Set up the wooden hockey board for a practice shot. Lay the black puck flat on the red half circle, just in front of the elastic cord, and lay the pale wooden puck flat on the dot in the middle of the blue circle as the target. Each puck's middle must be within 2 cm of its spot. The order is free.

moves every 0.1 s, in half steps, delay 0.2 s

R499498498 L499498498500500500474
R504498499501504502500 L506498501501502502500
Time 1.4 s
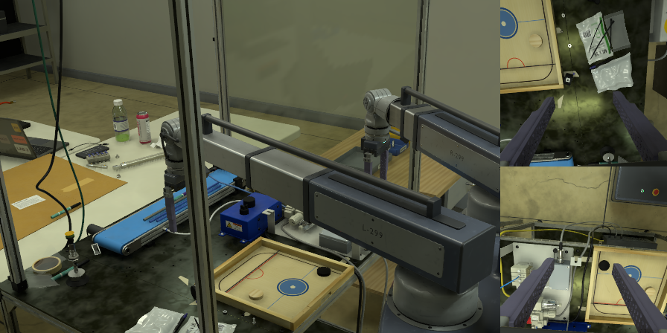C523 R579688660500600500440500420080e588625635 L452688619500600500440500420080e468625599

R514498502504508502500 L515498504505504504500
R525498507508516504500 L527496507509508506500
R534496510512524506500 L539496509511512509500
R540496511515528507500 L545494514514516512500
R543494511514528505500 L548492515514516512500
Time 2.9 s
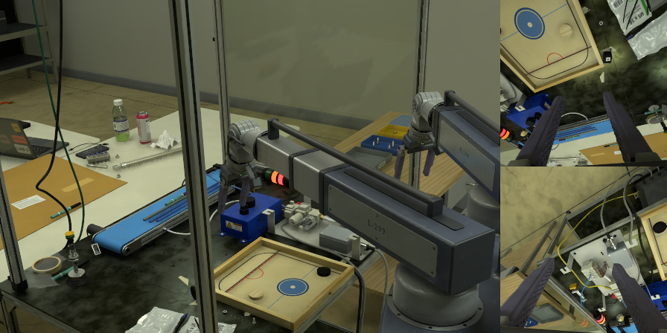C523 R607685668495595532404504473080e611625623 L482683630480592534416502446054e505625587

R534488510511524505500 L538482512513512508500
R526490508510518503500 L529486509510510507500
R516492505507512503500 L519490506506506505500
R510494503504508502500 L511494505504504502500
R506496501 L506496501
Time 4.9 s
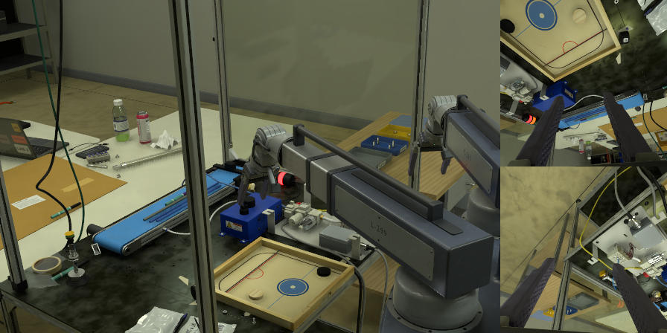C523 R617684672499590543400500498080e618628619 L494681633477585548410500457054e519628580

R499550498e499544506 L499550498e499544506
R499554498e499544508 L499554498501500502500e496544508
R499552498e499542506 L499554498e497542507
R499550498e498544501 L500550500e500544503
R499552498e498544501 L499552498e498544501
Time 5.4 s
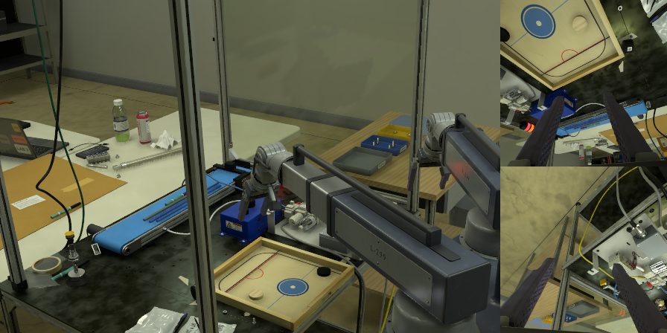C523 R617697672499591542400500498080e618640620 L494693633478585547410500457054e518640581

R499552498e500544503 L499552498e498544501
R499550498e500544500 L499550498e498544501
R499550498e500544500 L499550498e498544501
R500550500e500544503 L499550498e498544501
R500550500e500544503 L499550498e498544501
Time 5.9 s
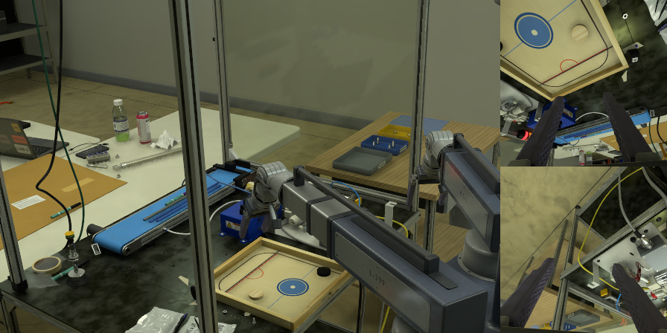C523 R617709672499591542400500498080e618652620 L494706633478585547410500457054e518652581

R499550498e498542501 L500550500e498542501
R499550498e498544501 L500550500e498544501
R499550498e500544500 L499550498e498544501
R499550498e500544500 L499550498e498544501
R499552498e500544503 L499552498e498544501
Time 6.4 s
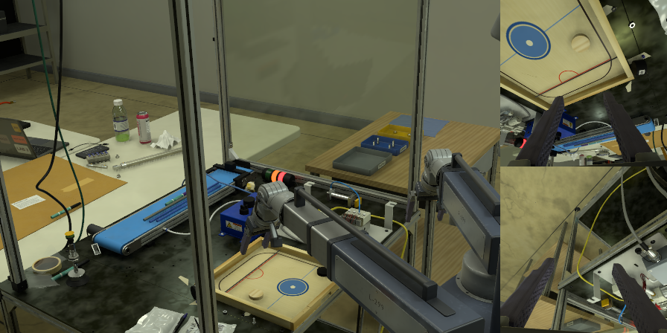C523 R617722672499591542400500498080e618665620 L494718633478585547410500457054e518665581

R500552500e500544503 L499552498e497544502
R500550500e500544500 L499550498e498544501
R499550498e500544500 L499552498e498544501
R499552498e498544501 L499552498e498544501
R499550498e498544501 L500550500e498544501
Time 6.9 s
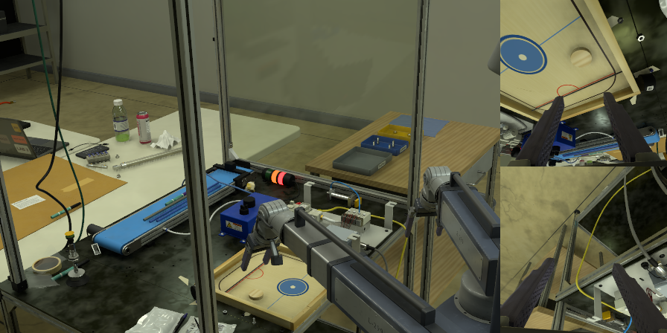C523 R617734672499591542400500498080e618677620 L494731633478585547410500457054e518677581

R499550498e500544500 L500550500e500544500
R499546498e499544498 L499546498e499544498
R500540500e499544496 L499540498e501544494
R500532500e501536494 L499532498e501536494
R499520498e500522497 L500520500e500522497
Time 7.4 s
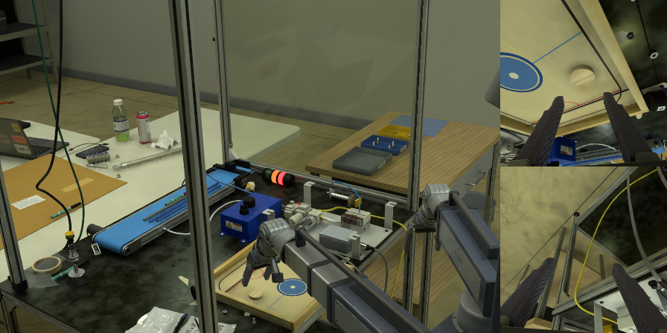C523 R617747672499591542400500498080e618690620 L494743633477585547410500457054e518690581

Re499510498 L500508500e500510500
R499500498 Le500502500
hold
hold
hold
L499502498496500498500
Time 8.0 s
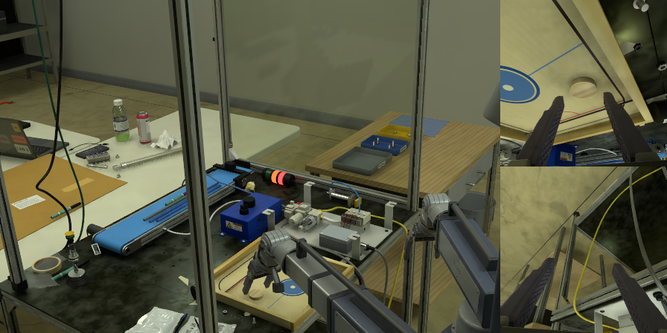C523 R617752672499590543400500498080e618695619 L494748633477584548410500457054e519695580

L499508498492500496500
L497512500488500494500
L497514500485500493500
L499514498485500493500
L500510500488500494500
L500506500492500496500
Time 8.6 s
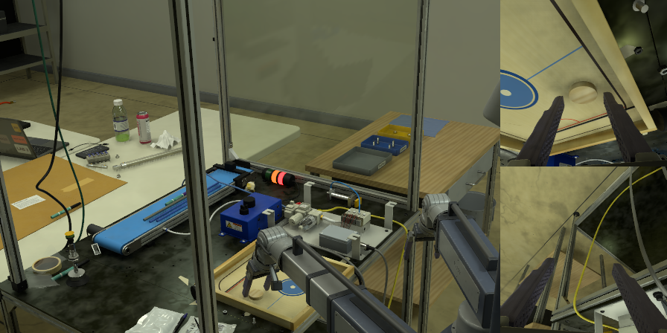C523 R617752672499590543400500498080e618695619 L494751633480589542410500457054e517695585

L499502498
hold
hold
hold
L500498500499500498460
L500498500499500498460
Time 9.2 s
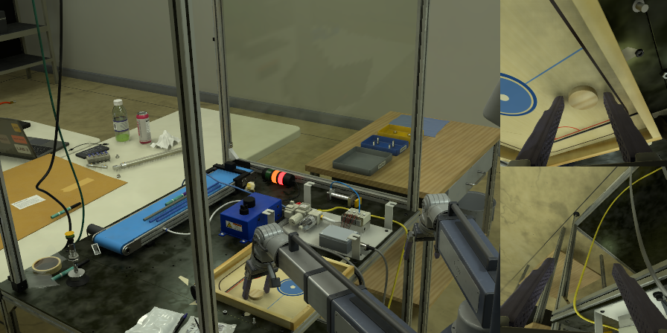C523 R617752672499590543400500498080e618695619 L494753633483592536410500457054e515695588

L499498498500500500460
L499498498500500500460
L499498498500500500460
L499498498500500500490
L499498498500500500490
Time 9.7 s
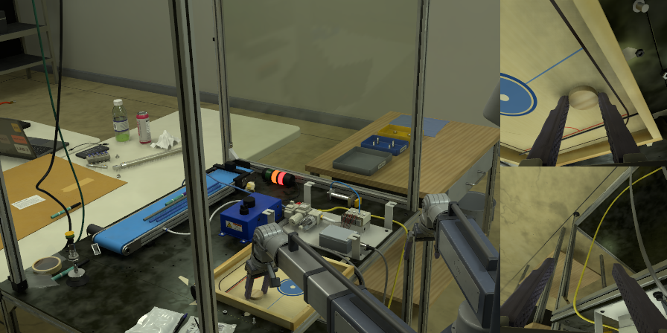C523 R617752672499590543400500498080e618695619 L494753633483592536410500457040e515695588

L500498500500500500490
hold
hold
L499498498
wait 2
L499494498504500502500
L500488500511500505500
L504482499515500507500
L508478501519502509500
L512478503516502508500
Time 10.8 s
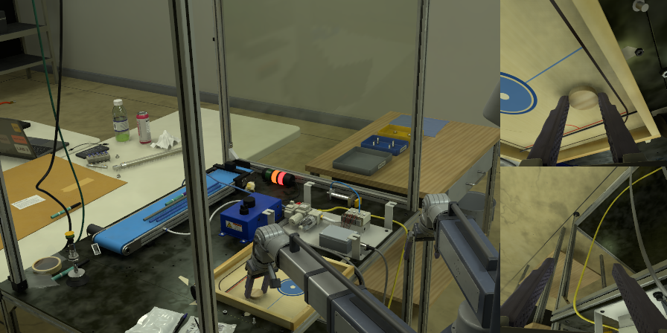C523 R617752672499590543400500498080e618695619 L494752633482590539410500457040e516695586

L516484505512500506500
L512490503507500503500
hold
hold
hold
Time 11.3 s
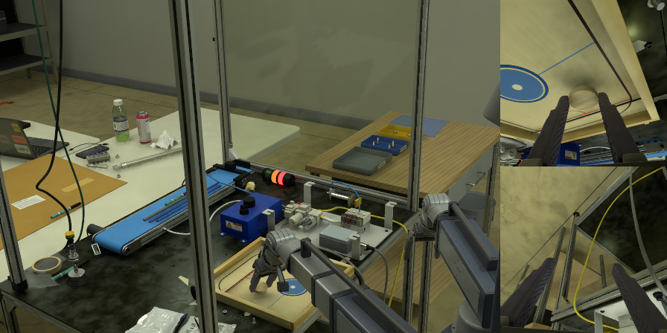C523 R617752672499590543400500498080e618695619 L497748634477584549409500458040e522695581

L512498503
L527498510
L544498517
L560500521499502498500
L572504525495502496500
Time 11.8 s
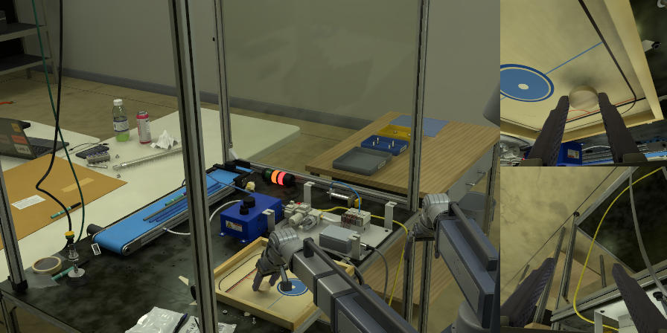C523 R617752672499590543400500498080e618695619 L500748636477584550409500458040e524695581

L573510526491502494500
L557514521485502493500
L534516513483500493500
L516514505485500493500
L506510501490500493500
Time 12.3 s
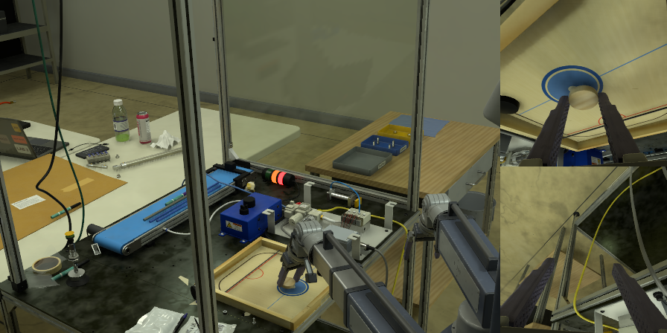C523 R617752672499590543400500498080e618695619 L517750642480587544409500459040e537695590

L502504499494500495500
L499502498496500498500
hold
hold
L499498498500500500514
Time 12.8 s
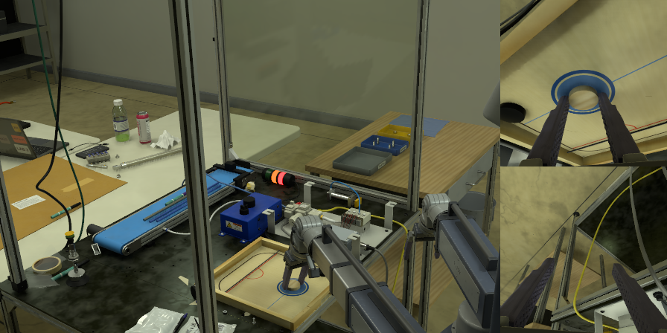C523 R617752672499590543400500498080e618695619 L520753643484592536409500459040e536695596

hold
hold
hold
hold
hold
hold
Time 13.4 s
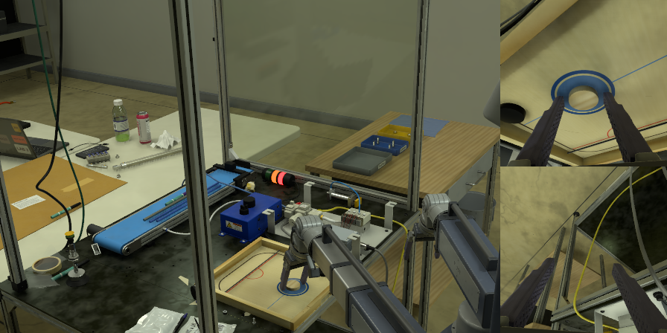C523 R617752672499590543400500498080e618695619 L520753643484592536409500459054e536695596

hold
L499494498504500502500
L500488500511500505500
L501482502515502507500
L505478504519504509500
L522478514517514507500
L542482527512522503500
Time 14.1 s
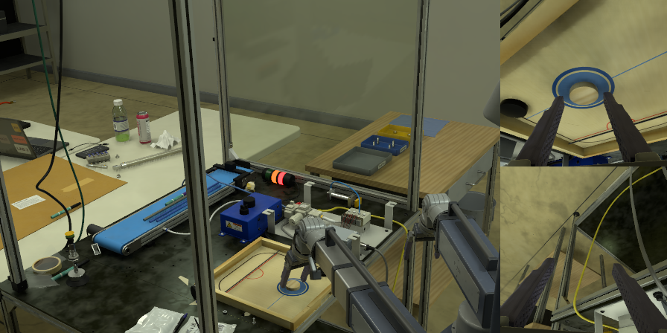C523 R617752672499590543400500498080e618695619 L520751643481588544408500460054e538695593

L551490537506528501500
L556496541503532500500
L557498538500532500500
L555498535500532500500
L545498529502528499500
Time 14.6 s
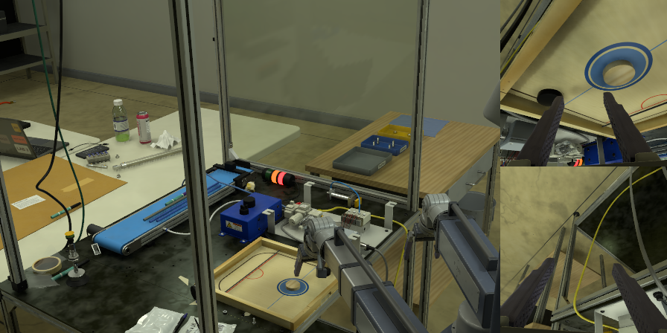C523 R617752672499590543400500498080e618695619 L532748652490584554402500482054e543695593

L534498523502520499500
L524498517500514500500
L517498510500510500500
L508498504
hold
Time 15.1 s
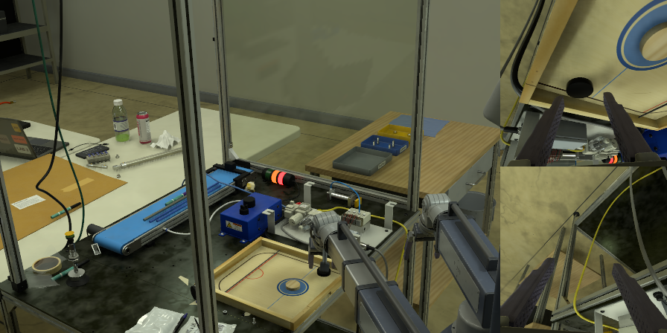C523 R617752672499590543400500498080e618695619 L543748659501584555400499503054e546695600

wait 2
L499502498497500500500
L499508498492500499500
L500514500486500501500
L500516500483500500500
L499514498483500500500
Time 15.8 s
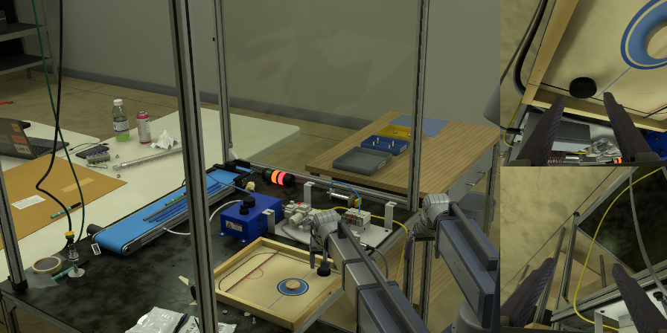C523 R617752672499590543400500498080e618695619 L544749659502585552400500504054e546695602

L496510498487500499500
L499506498491500501500
L499502498496500501500
L500500500497500500500
hold
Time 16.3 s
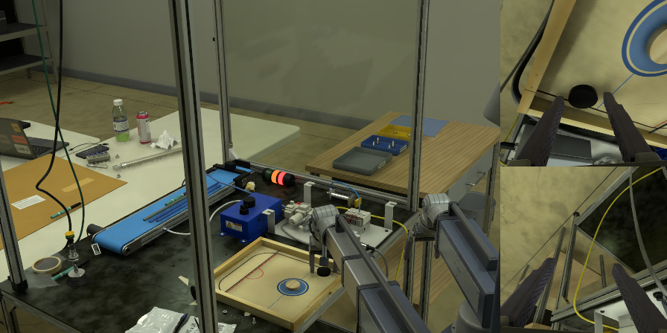C523 R617752672499590543400500498080e618695619 L543753659502591541400500504054e546695609

L499498498
hold
L499498498500500500460
L499498498500500500460
L499498498500500500460
hold
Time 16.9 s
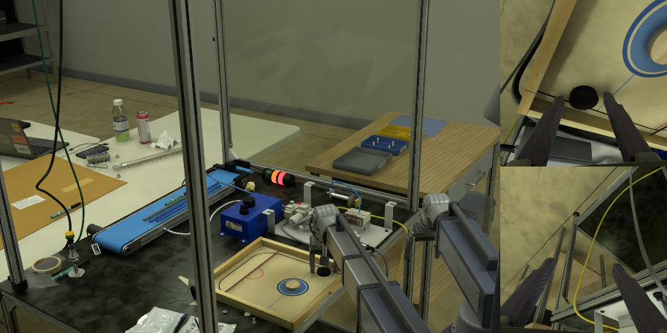C523 R617752672499590543400500498080e618695619 L544753659502592540400500504054e546695610

L499498498500500500460
L499498498500500500460
hold
hold
hold
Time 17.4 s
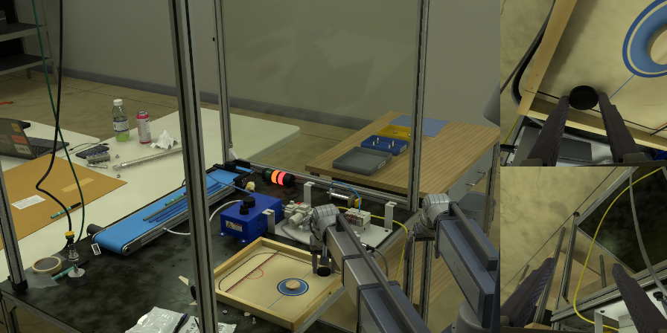C523 R617752672499590543400500498080e618695619 L544753659502592539400500504040e547695610

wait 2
L499492498504500499500
L497488500512500499500
R499496498 L494480499519498499500
L489476498522496499500
L483478497517494500500
L482484498513492501500
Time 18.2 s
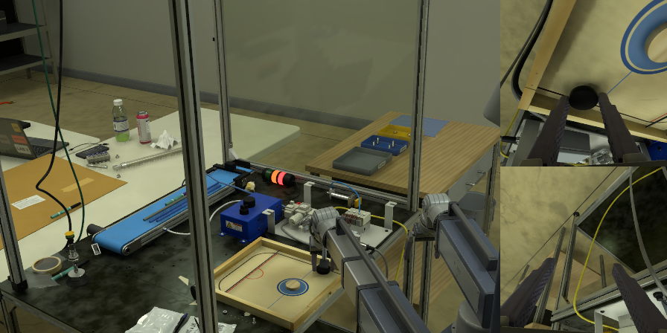C523 R617752672499590543400500498080e618695619 L543750659502588548400500503040e546695605

L488490501
hold
hold
hold
L489498498500494500500
L474498499500488500500
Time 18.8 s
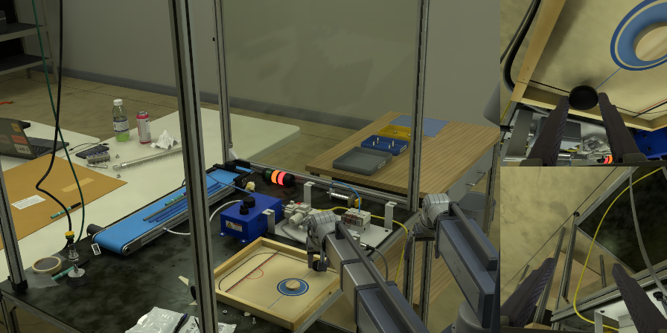C523 R617752672499590543400500498080e618695619 L540748659499584555400500499040e545695600

L460498499500484500500
L447498499500478500500
L436498500500472500500
L427498501500468500500
L424498501500466500500
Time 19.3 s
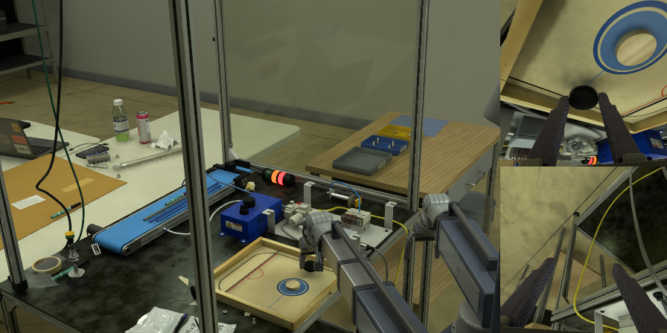C523 R617752672499590543400500498080e618695619 L532748659493584554401500487040e542695601

L423498499500466500500
L423498499500466500500
L423500499500466500500
L427504498496468498500
L436510500491472494500
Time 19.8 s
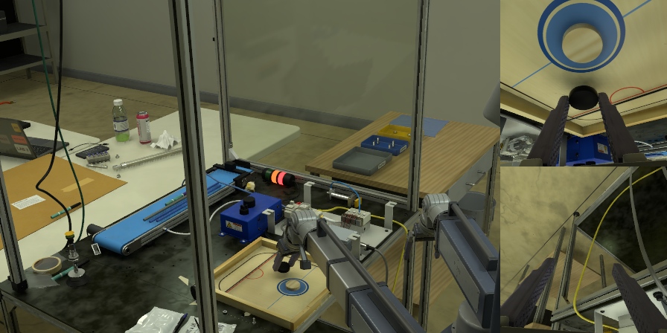C523 R617752672499590543400500498080e618695619 L512748660477584549410500457040e533695604

L450516499487480492500
L470516499486488491500
L484512499489492491500
L493510497490496493500
L498506497494500495500
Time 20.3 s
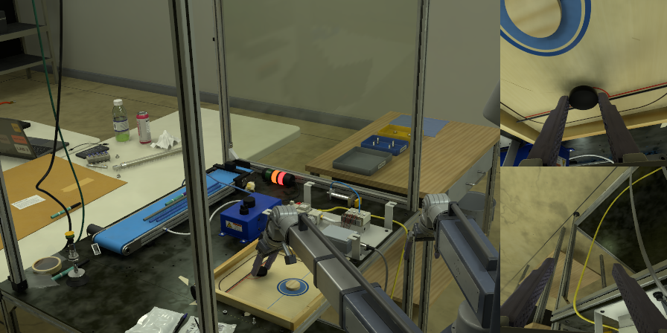C523 R617752672499590543400500498080e618695619 L497751660472589536422500438040e522695613

L499502498498500497500
L499500498499500498500
L500498500
hold
hold
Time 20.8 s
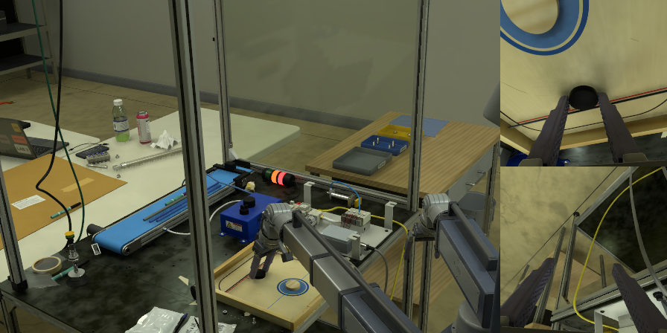C523 R617752672499590543400500498080e618695619 L496753660475592531423500436040e520695617

L499498498500500500514
hold
hold
hold
hold
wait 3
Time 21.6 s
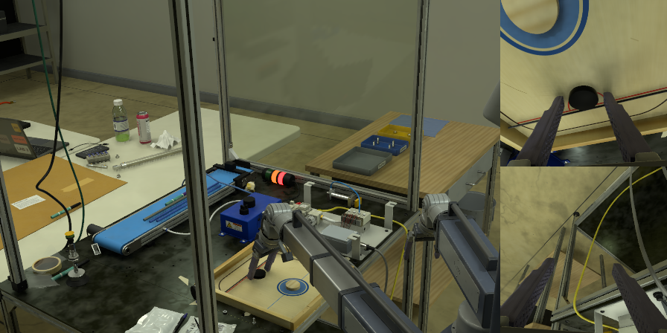C523 R617752672499590543400500498080e618695619 L496753660475592531423500436054e520695617

R499492498 L500494500
R499480498e500484500 L500482500e500484500
R499466498e500468500 L499466498e500468500
R499452498e499460496 L499452498e502460496
R499440498e500456493 L499442498e504456492
R499440498e501456494 L499442498e505456494
R499442498e500456497 L499444498e502456496
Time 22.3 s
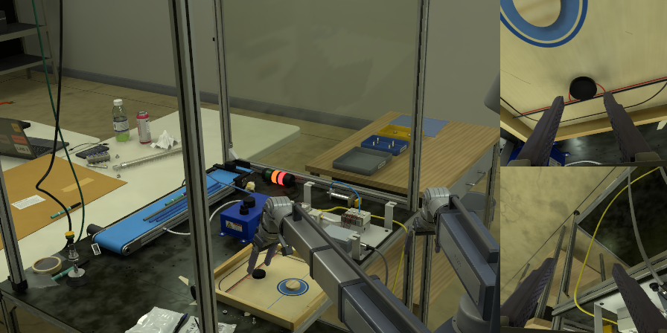C523 R617746672499590544400500498080e618689619 L496747660475592531423500436054e520689617

R500444500e500456500 L499446498e502456499
R499446498e500456500 L499448498e500456500
R499454498e501456504 L499454498e497456502
R499468498e500468507 L499468498e496468505
hold
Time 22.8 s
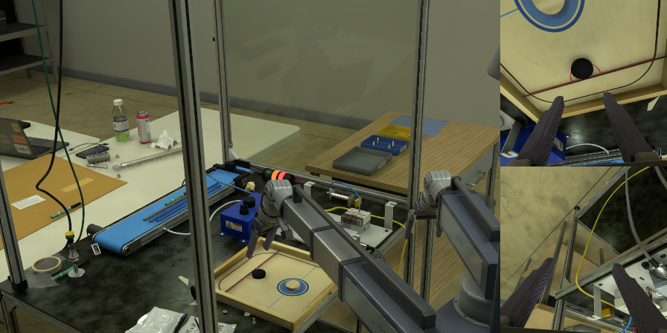C523 R617733672499589545400500498080e618677618 L496734660474591531423500436054e520677616

hold
hold
hold
hold
hold
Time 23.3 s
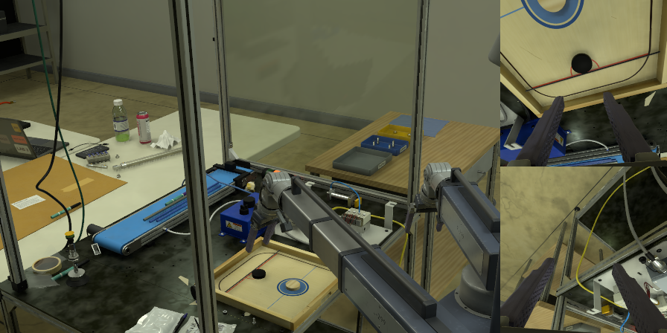C523 R617729672499590543400500498080e618673619 L496730660475592530423500436054e520673617

hold
hold
hold
hold
hold
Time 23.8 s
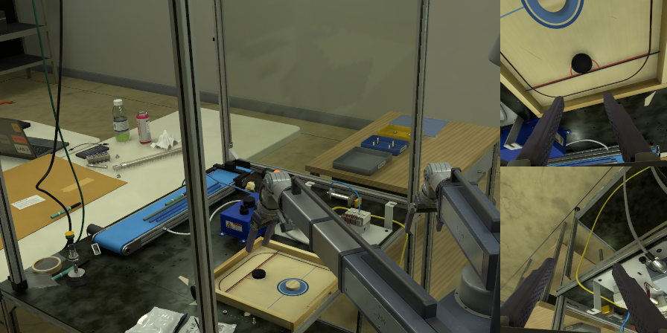C523 R617729672499590543400500498080e618673619 L496730660475592530423500436054e520673617

hold
hold
hold
hold
hold
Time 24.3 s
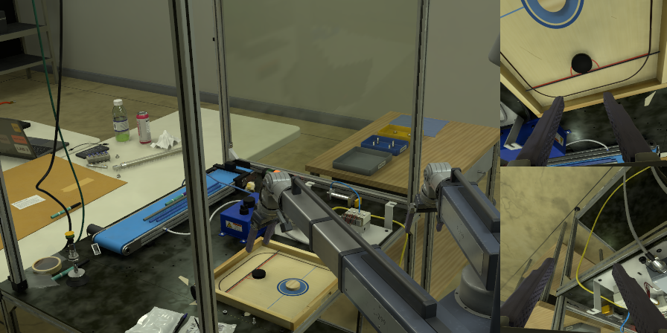C523 R617729672499590543400500498080e618673619 L496730660475592530423500436054e520673617

done
